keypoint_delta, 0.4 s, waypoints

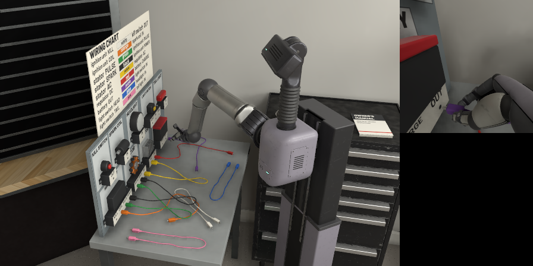R -145 1065 1841, -76 60 26, 32 0 95, 2, tips 11 29 105, 13 49 107, 5 38 52, -8 36 47. Base. Camera 1122, 0 49 87, 100 1 0

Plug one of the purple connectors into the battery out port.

R492500502502500504499500495t503514496i502487496m500500500r500499500 B500500500
